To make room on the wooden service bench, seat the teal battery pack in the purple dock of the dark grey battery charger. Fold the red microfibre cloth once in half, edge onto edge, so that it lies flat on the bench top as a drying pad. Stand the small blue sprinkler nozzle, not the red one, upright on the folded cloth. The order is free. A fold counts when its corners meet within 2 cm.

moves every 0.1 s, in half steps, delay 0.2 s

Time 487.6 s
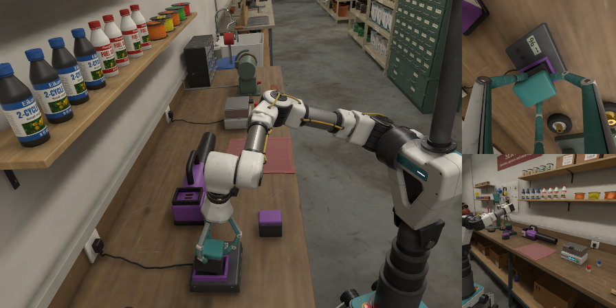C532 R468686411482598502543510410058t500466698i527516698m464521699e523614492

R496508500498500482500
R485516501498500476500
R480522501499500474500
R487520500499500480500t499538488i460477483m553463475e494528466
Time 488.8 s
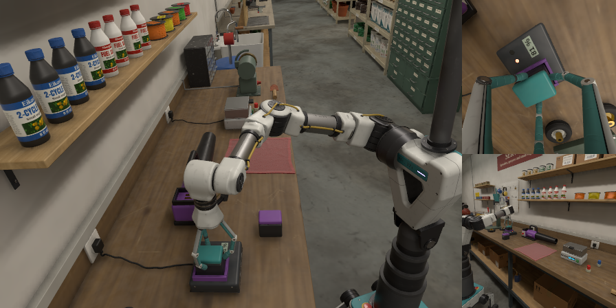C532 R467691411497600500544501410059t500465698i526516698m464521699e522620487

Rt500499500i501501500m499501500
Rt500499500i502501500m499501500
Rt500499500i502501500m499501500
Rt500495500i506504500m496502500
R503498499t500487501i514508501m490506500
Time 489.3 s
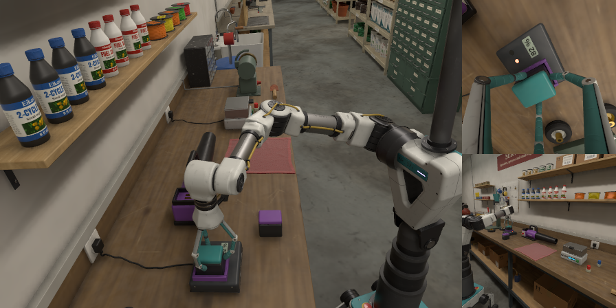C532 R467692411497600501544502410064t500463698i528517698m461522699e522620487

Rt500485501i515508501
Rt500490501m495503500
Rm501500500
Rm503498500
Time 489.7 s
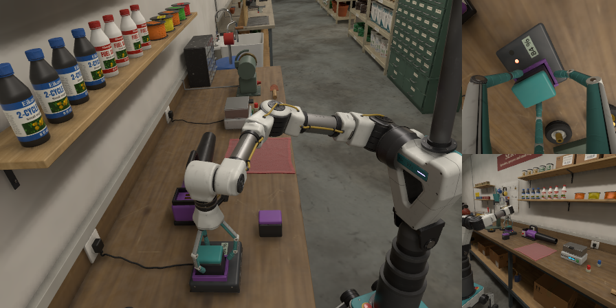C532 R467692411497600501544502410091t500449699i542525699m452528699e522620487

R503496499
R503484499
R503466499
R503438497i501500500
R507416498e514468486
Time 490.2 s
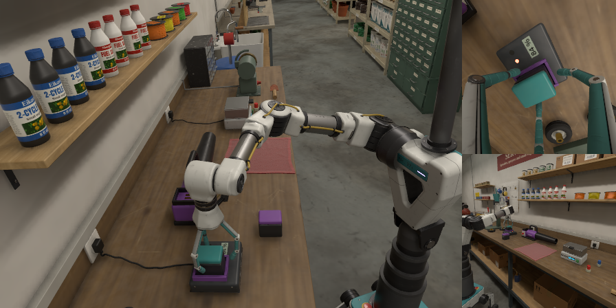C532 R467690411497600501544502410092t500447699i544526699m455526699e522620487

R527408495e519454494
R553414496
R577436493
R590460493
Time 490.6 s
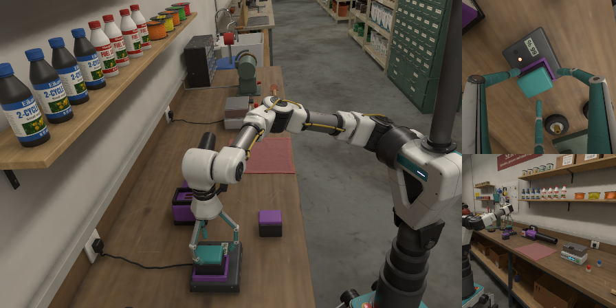C532 R468679411497600500544502410092t500447699i545526699m455526699e524613486

R582480492
R564490494
R540494496
R522496498
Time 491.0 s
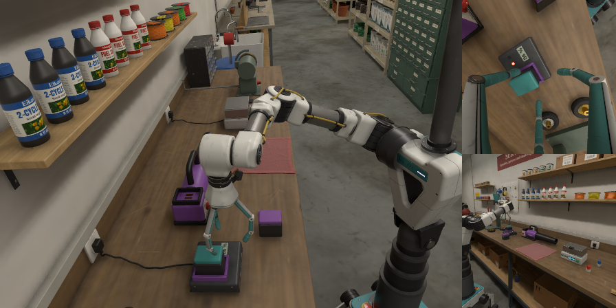C532 R482673410497600501544502410092t500447699i545526699m455526699e526609491

hold
hold
hold
hold
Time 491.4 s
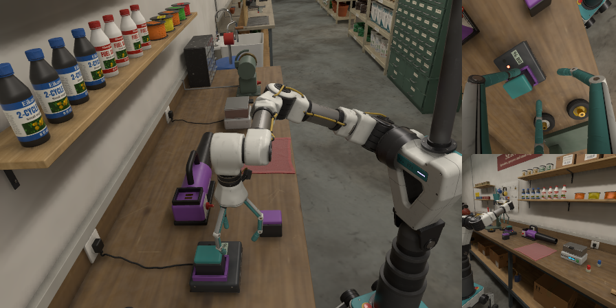C532 R484672410497600501544502410092t500447699i545526699m455526699e526608492

B497495497
B492485491
B486473484
B481463478
B476455473
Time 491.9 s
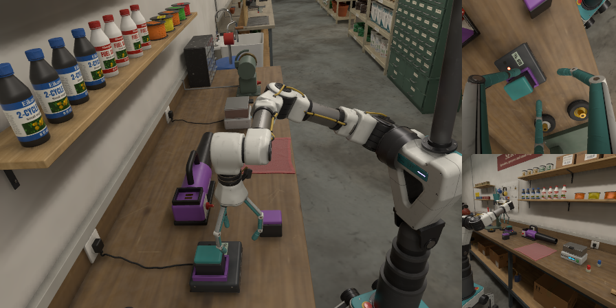C532 R485673415497600502542503409092t500447699i545526699m455526699e529608501

B472449469
B469445466
B467443465
B466442464
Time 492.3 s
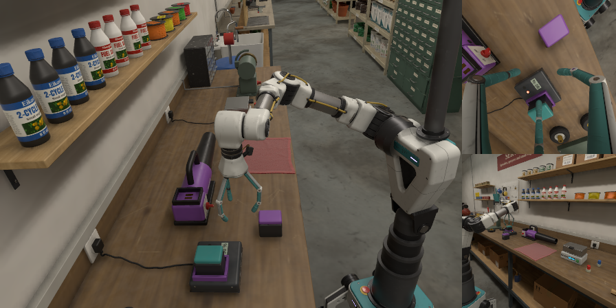C532 R488672457497600501533502406092t500447699i545526699m455526699e539608535

B467444465
B470448467
B474453471
B478460475
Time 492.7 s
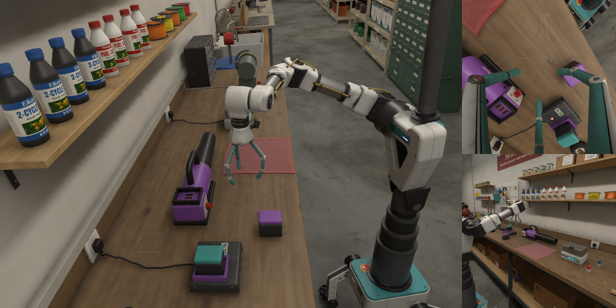C532 R495672494497600501525501403092t500447699i545526699m455526699e555608570

B482468480
B488479486
B495489493
hold
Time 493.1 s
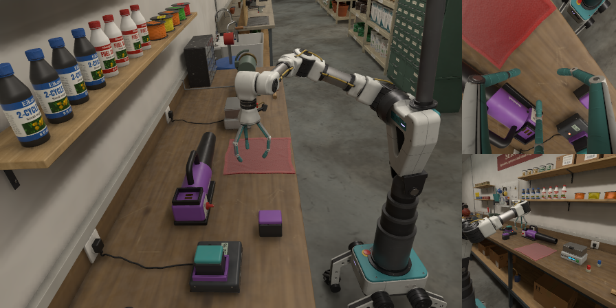C532 R503672522498600501518501402092t500447699i545526699m455526699e565608589

hold
hold
hold
hold
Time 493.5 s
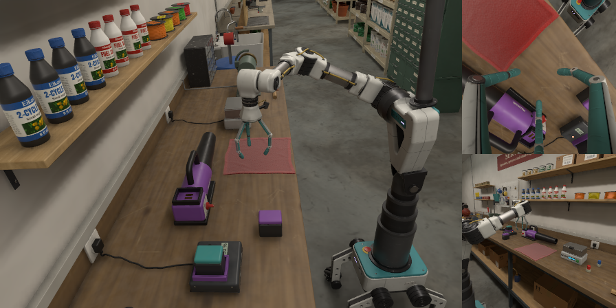C532 R503673523498600502517502402092t500447699i545526699m455526699e566608590

hold
hold
hold
hold
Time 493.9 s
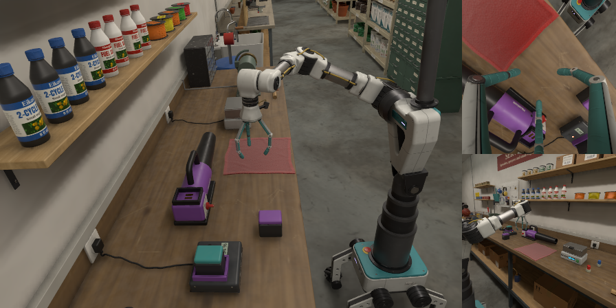C532 R503673524498600501517502402092t500447699i545526699m455526699e566608592

R518506505500506500500t500502500i499500500m501499500
R535514515500514500500t500507500i494497500m506497500
R564528531500526500500t500512500i489494500m511494500
R589540543498536498500t500512500i489494500m511494500e529496585
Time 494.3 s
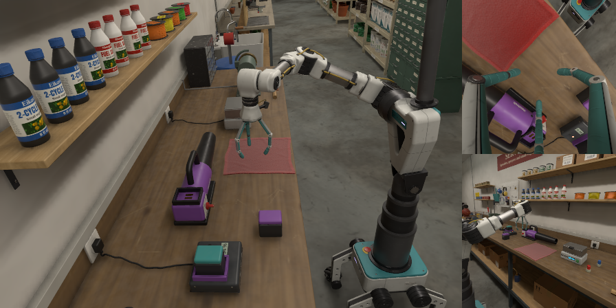C532 R504673524498600501516502401091t500448699i545526699m455526699e566608594

R608550553498542498500t500512500i490494500m510494500
R618556558498548498500t500511500i490494500m510494500
R622560558498550498500t500511500i490494500m510494500
R620564556498550496500t500504499i494497499m505497499e547510594
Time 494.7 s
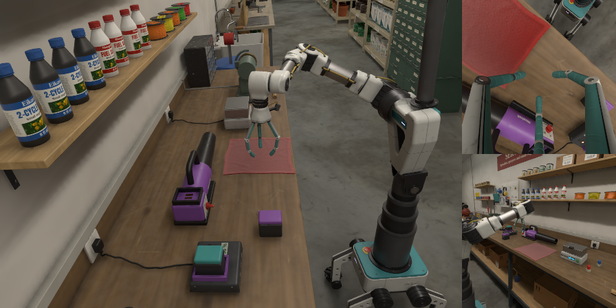C532 R519680532498600501494501400057t500465699i530518699m469518699e572607608

R606568549498542496500t500518495i478487493m522487493e542514582
R589570541498532496500t500502501i498499501m502499501e533520567
R570578532t500511498i487492497m514492497e522526552
R554584524t500493503i510506504m491505504e513534543
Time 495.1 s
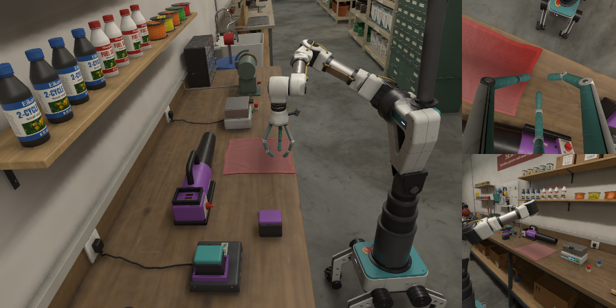C532 R536691541499600500471500404020t500481696i513508696m486508696e579609621

R541576517500504500500
R531562511
R520538506m496502501
hold
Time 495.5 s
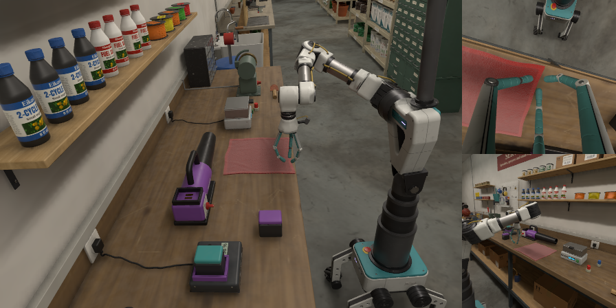C532 R543702544500600500467500406036t500475699i521512699m479512699e580613626

hold
hold
hold
R502498498
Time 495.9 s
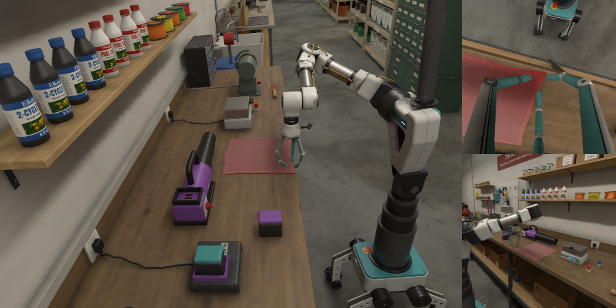C532 R545706545500600500466500406040t500474699i523513700m477513700e580615627

hold
hold
R500500500
hold
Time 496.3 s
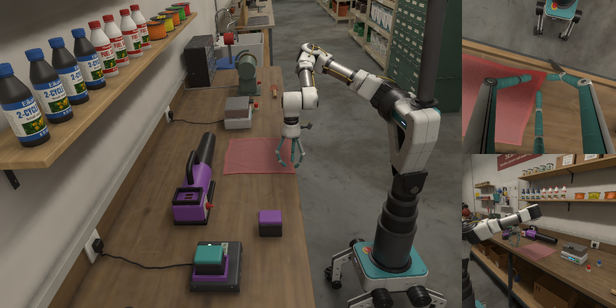C532 R545706545500600500466500406040t500474699i523513700m477513700e580615627

hold
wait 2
R504512496
R508526497
R508538497
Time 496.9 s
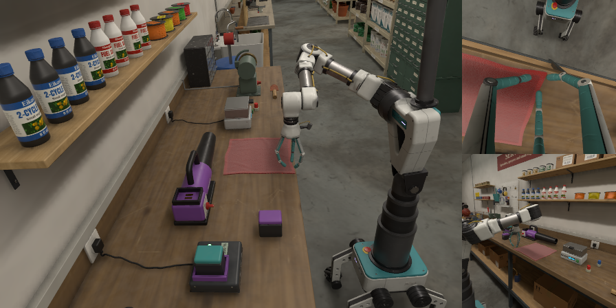C532 R545707545500600500466500406040t500474699i523513700m477513700e580615627

R508540497
R506538496
R504534496
R504524498
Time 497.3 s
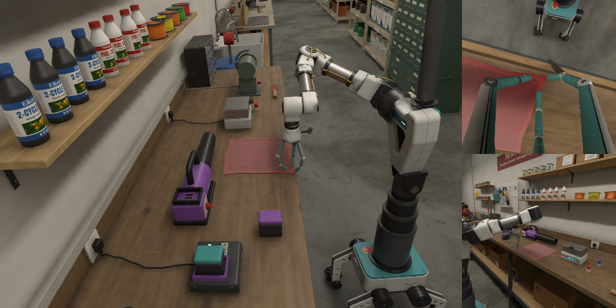C532 R545713545500600500466500406040t500474699i523513700m477513700e579618627

hold
hold
Rm500501500
hold
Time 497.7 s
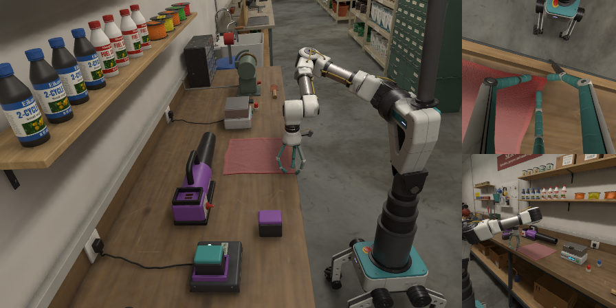C532 R545715545499600500466500406039t500474699i523513700m477513699e578619627

hold
R500506502t500504501i496497500m503499501
R498506504
R496506506i496497500
R496508506t500505500i495498500m504497500
R495508508t500505500i495498500
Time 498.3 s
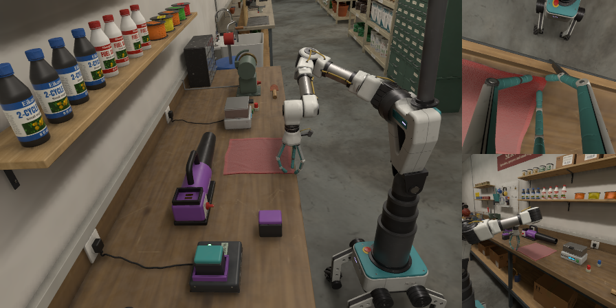C532 R545715545499600500466500406033t500478700i519511700m480513699e578619627

R495508508t500505500i496498500m503496500
R495506508t500505500i496497500m503497500
R495506508t500504500i496497500m502497501
R495506508t500504501i496497500m502497501
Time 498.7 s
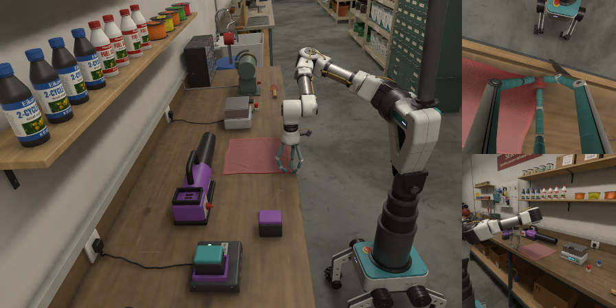C532 R544715546499600500467500406020t500485699i513508700m485511699e578620628

R495506508t500503501i496498500m502497501
Rt500504501i496498500m502497501
R498504506t500504500i495497500m502497501
R495494508t500505500m503496500e507498509
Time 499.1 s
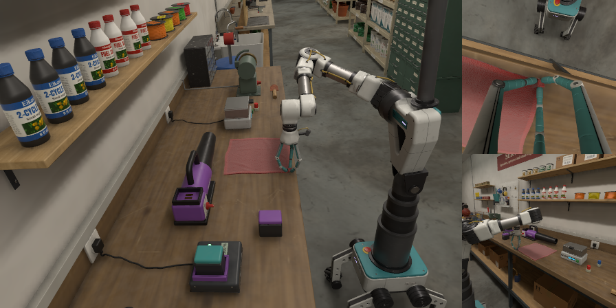C532 R543715547499600500466500406012t500489699i510506700m489509699e579620629

R493482511t500505500i495496499m503496500e511490509
R488468525t500505500i494496499m503496500
R483458535t500506500i494496499m504496500
R483458537t500502499i493496499m505496500
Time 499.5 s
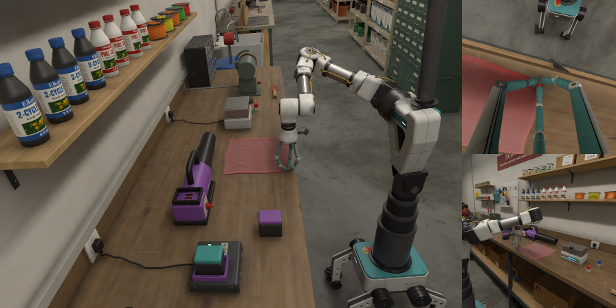C532 R542713549500600500466500406007t500491700i508505701m490507700e580619630

R485466533i496497498m506495499
R490478523m507495499
R495488512t500505498i494497497m505497498
Rt500520492i475486488m523486488
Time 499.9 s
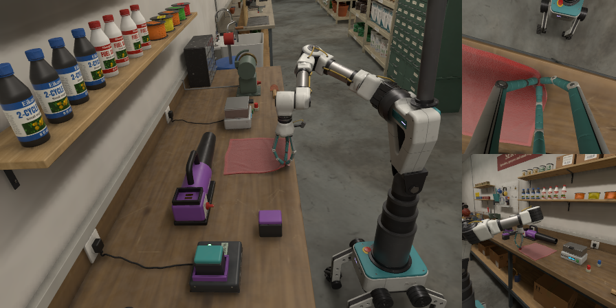C532 R539708555500600500466500406006t500490701i508504701m491505701e584618633

Rt500535483i457476474m541476474
Rt500545475i446469460m553469461
Rm552470462
R502496498i447469462m551470463
R504484506
R505470516500498500500
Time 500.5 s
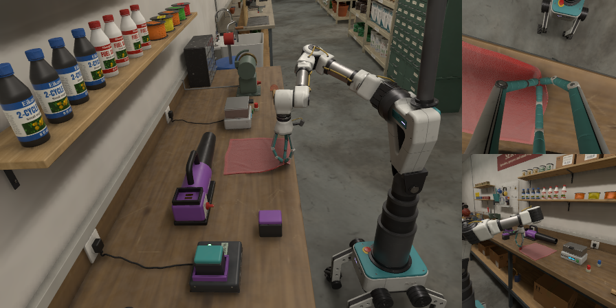C532 R539707556500600500466500406002t500493699i506504700m493505700e584618634

R507446533500492500500
R510428549500482500500e545486536
R511414563500472500500e557486545
R514410575500462500500e564490549
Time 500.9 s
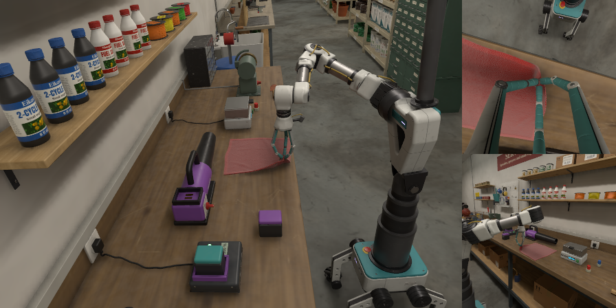C532 R539701560500600500470500405002t500493699i506504700m493505700e588616637

R517414586502456498500
R522428596502454498500
R530454605502452498500
R535480609502452500500
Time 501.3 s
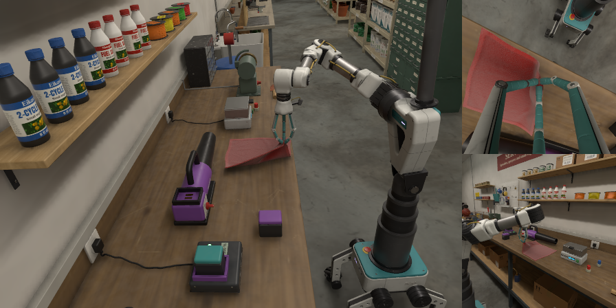C532 R542687575500600500494500400002t500493699i506504700m493504700e598616645

R542514608502452500500
R544540602502452500500e581568563
R545562592502452498500t500542477i448469462e580570557
R543574584500452498500e580572551
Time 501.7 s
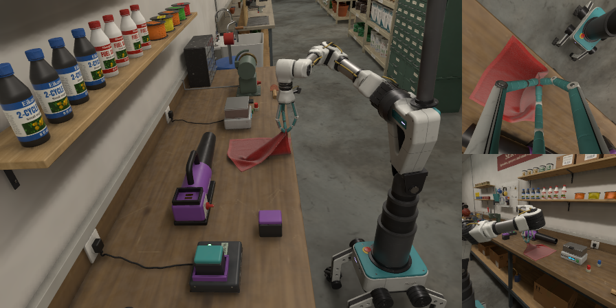C532 R547688590500600500517500401002t500494699i505504700m492504700e611624656

R538580573500454500500e573566540
R531580563502458500500
R522568546502466500500
R516550531502476500500
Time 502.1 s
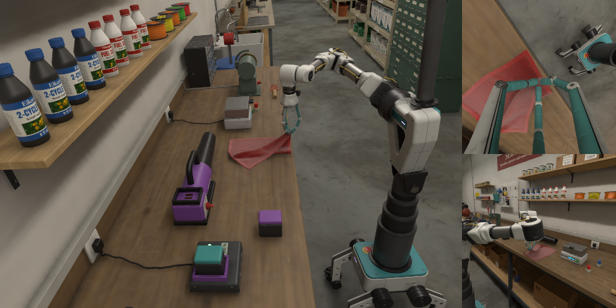C532 R553700603500600500541500409002t500494699i505504700m492503700e622634662

R509530517500486500500
hold
hold
hold
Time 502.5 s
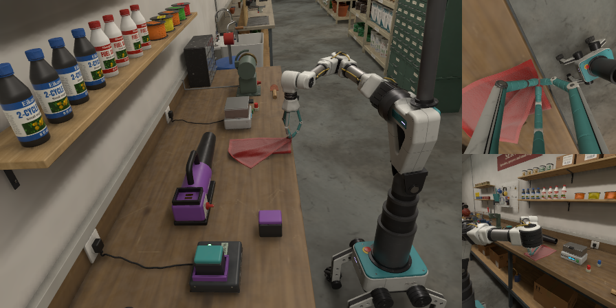C532 R555707607500600500550500414002t500494699i505504700m491503700e626638664

hold
Ri450469463m552472464
Rt500525487i466479478m536481478
Rt500492498i501499495m502501495
Rt500468501i528515500m476516500
Rt500464502i533518501m471519501
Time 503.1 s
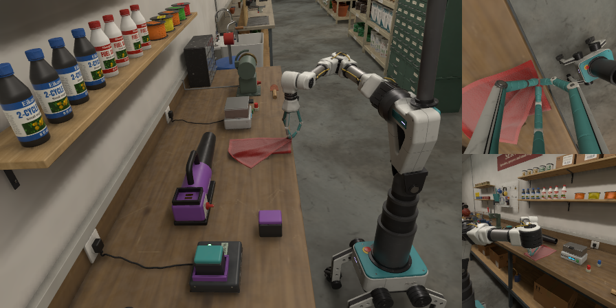C532 R555707607500600500550500414003t500492698i505504699m491503699e626638664

Rt500470502i532518502m471518502
Rt500491500i512507500m489506500
Rt500501500i501501500m499501500
hold
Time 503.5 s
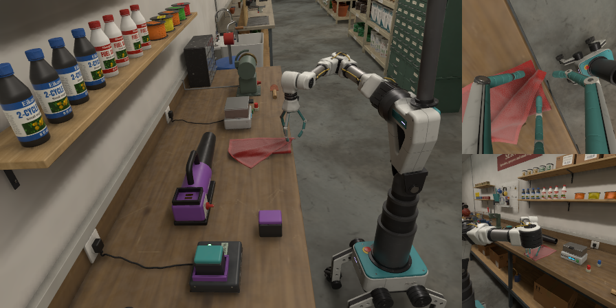C532 R555707607500600500550500414076t500455700i539522699m461522699e626638664

Rm502499500
Ri499499500
R496492494500506500500
R491484487500512500500
R478472478500522500500
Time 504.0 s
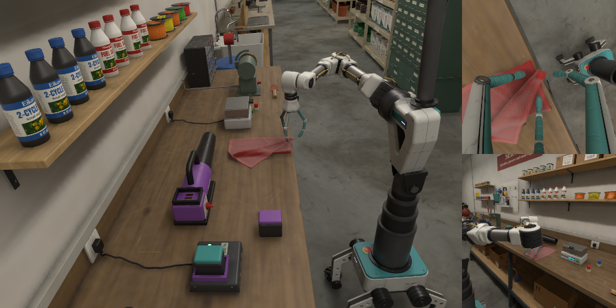C532 R554707607500600500550500414071t500459700i536521700m464521700e626638664

R467462467500532500500t500503500i497499500m502498500
R455460458502540500500t500509500i493496500m507496500
R450464454502546502500t500512500i489494500m510494500
R453472456500548500500t500512500i490494500m511494500
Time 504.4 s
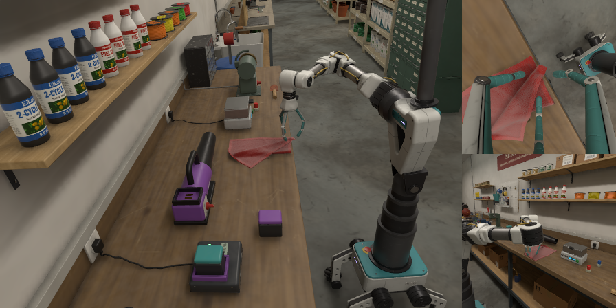C532 R550702603500600500537500407064t500462700i534520700m466519700e620634662

R457480460500550502500t500505499i493496499m507496499
R455486460500550500500t500519494i477486492m523487492e452472472
R451490456500550502500t500501500i498499500m502499500e447470466
R448492452500548500500t500511497i487492496m513492496
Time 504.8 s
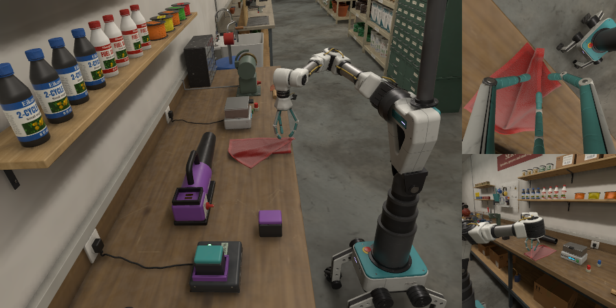C532 R543699598500600500514500401041t500473699i523514699m476513699e611629657

R446494450500550502500t500491503i511507504m489506504
R446494450500550502500
R446494450500550502500i510506503
R444492449500548502500
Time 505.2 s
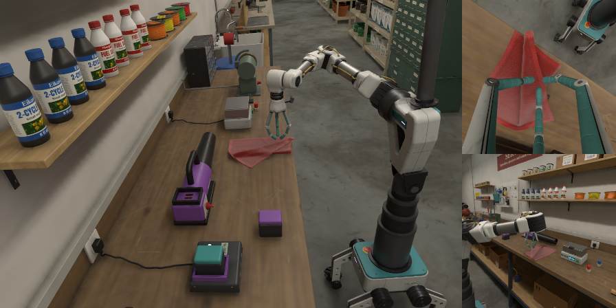C532 R535699591500600500487500401026t500479698i516509698m484509697e602624651

R444492449500548500500e450476454
R444492451500550500500
R446492452500550500500
R450494454500550502500
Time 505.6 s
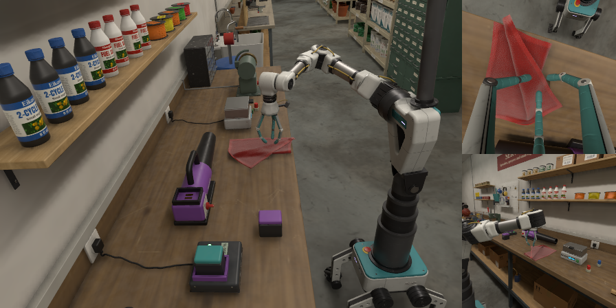C532 R525698583500600500462500408039t500474699i522513699m477513699e593620643

R455496458500548502500
R461498463500548502500
R463500465500548502500
R459508461500542502500
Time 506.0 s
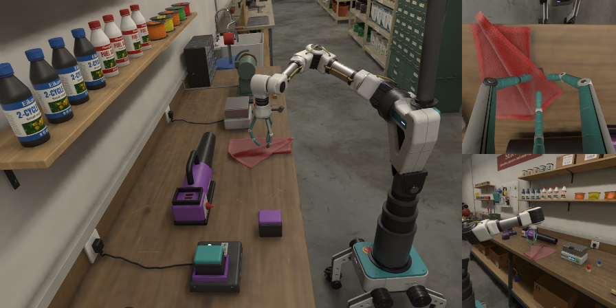C532 R517697577501600500438501421039t500474699i522513699m477513699e586618635

R452518454500534502500e454502448
R444530449500528500500e449506440
R440538447500526500500e449512438
R448540454500522502500e456516446
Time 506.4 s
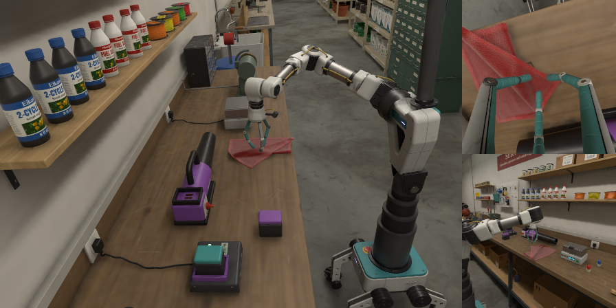C532 R510699571500600500422500437039t500474699i522513699m477513699e579618628

R461536465500518502500
R478522478500512502500
R491510487
hold
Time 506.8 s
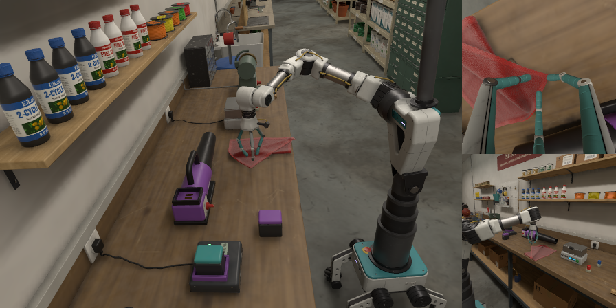C532 R502706564501600500415501447039t500474699i522513699m477513699e573620620

hold
hold
R502512498
R502526498
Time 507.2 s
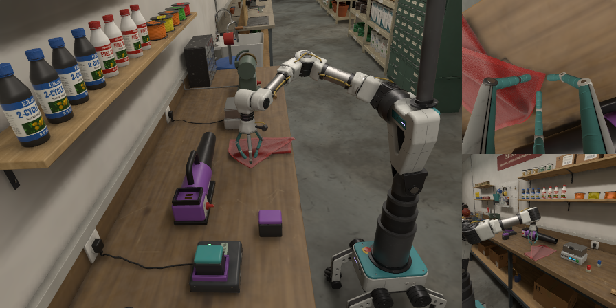C532 R501707563500600500414500448039t500474699i522513699m477513699e573620620

R504538498
R502540498
R502538498
R502534498
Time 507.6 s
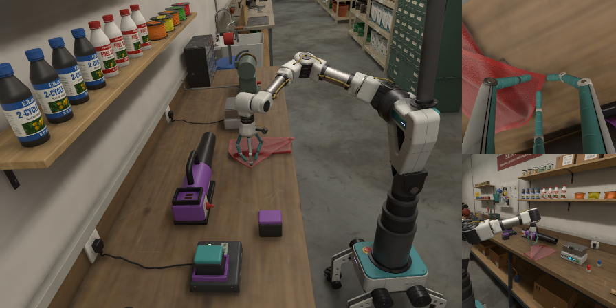C532 R501712563500600500414500448039t500474699i522513699m477513699e572622620

R502522498
hold
R504508498m500501501
hold
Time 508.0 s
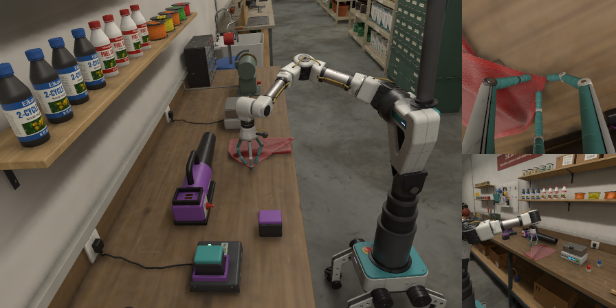C532 R501715563500600500414500448039t500474699i522513699m477513699e571624620

hold
R502508500t500503501i496498501m503499501
R504506504
R504506506t500504500i496497500m504498500
R503508508t500505500i495496499m504497500
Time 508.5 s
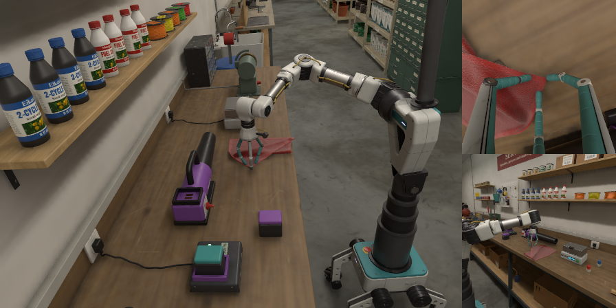C532 R501715563500600500414500448036t500476700i520512700m478513699e571624620

R503508510t500505500i495497499m504497500
R503508510i495497500
R503508510t500504500i496498500m503497500
R503506510t500504501i496498501m502497501
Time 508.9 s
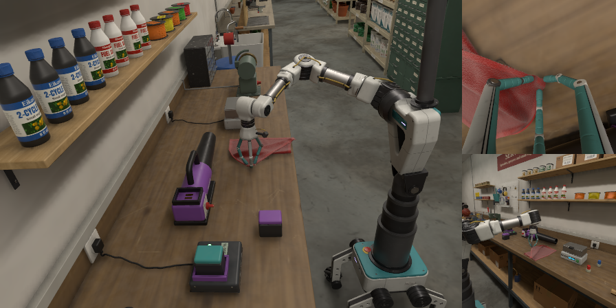C532 R501715564500600500414500448024t500482699i514508699m484511699e572625621

R503506510i496498500m502497501
R503506510t500503501i495497500m502497501e504498504
Rt500504500i495497499m502497500e502498502
R502506506t500504500i495497500m502497501
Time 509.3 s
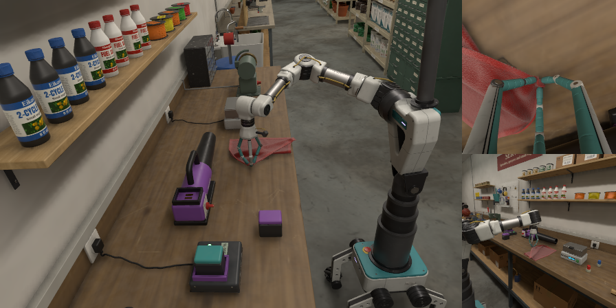C532 R501715566500600500414500448012t500487699i509505700m488509699e572625622

R501496508t500504501i495497500m502497501
R501482512t500504500i495497499
R499464518t500505500i493496499m503496500
R496448522t500507499i493495498m505496499
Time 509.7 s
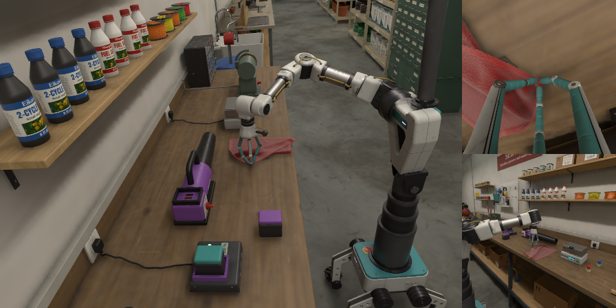C532 R501714567500600500414500448009t500490700i508505701m489507700e573624622

R494442520
R495450518t500503499i497497498m506496499
R495468510
Rm506496499
